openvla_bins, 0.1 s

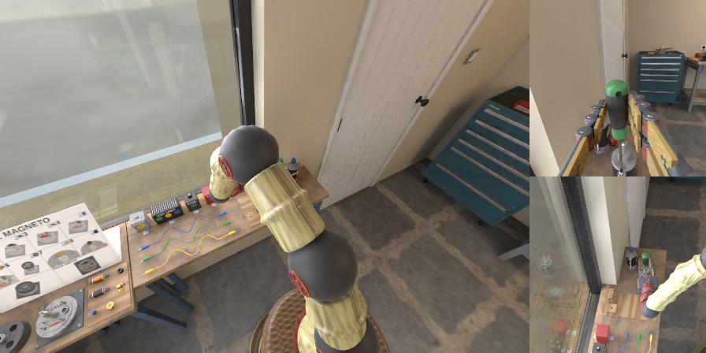R 52 -45 910, 78 -37 51, 62 59 -52, 32. Camera 952, 0 -65 -76

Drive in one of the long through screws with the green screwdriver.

128 128 127 126 126 130 35
